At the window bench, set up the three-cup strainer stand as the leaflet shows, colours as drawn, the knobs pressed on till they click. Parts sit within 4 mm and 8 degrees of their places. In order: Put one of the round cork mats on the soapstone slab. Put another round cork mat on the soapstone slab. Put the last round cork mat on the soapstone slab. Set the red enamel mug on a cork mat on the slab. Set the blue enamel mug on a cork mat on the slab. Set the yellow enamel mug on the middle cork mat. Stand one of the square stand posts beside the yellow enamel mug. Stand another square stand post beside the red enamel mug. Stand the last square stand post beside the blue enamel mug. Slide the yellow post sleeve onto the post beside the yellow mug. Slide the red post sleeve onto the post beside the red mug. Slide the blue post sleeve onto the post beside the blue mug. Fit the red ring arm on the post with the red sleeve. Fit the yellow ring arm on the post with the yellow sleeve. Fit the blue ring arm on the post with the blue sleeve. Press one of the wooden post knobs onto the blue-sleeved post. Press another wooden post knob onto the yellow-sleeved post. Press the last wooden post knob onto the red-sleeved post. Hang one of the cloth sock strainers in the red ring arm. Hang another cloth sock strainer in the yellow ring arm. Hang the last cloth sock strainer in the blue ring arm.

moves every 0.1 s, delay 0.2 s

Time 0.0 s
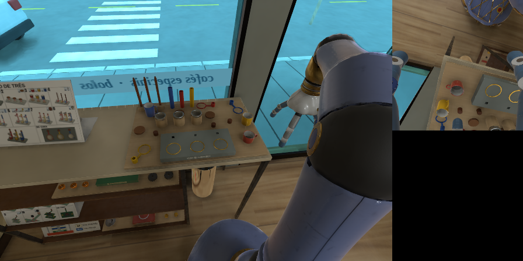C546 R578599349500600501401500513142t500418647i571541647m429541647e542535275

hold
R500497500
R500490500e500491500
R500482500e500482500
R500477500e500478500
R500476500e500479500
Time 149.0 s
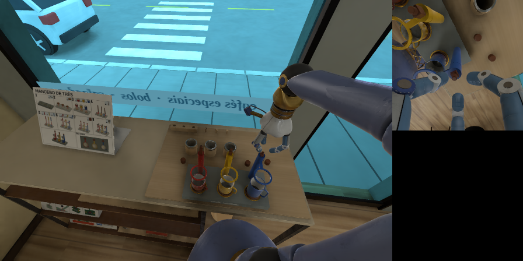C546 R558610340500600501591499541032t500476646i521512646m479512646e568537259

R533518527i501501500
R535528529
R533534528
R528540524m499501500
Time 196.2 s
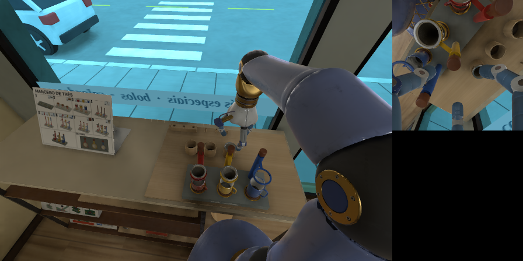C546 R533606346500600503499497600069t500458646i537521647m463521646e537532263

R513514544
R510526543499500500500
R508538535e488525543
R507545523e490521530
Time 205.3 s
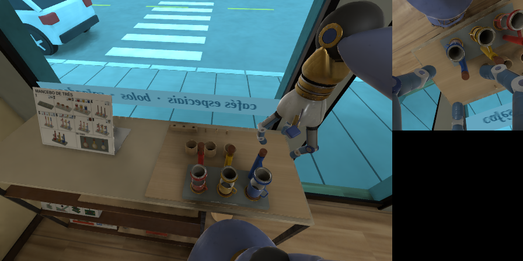C546 R553580318499600504452497588069t500458646i537521646m464521646e581543244

R498503499499489500500
R499503499
R500501500500499500500
hold
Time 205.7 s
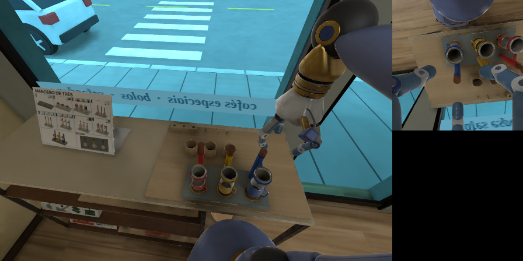C546 R552580317500600501429499571069t500458646i537521646m464521646e584545248

hold
hold
hold
hold
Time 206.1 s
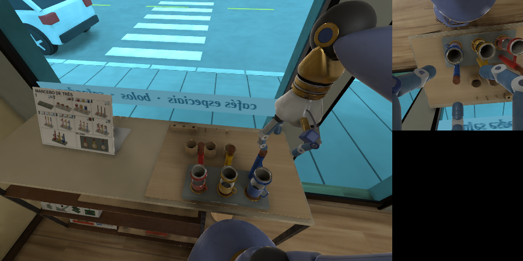C546 R552581318500600501429499570069t500458646i537521646m464521646e585545248

hold
hold
hold
hold
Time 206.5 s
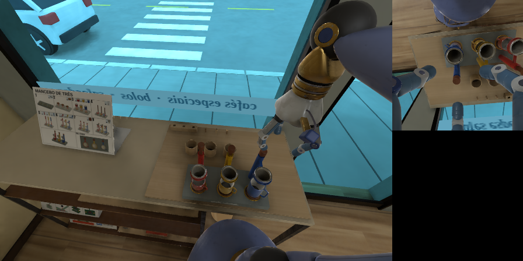C546 R552581318500600501429499570069t500458646i537521646m464521646e585545248

done
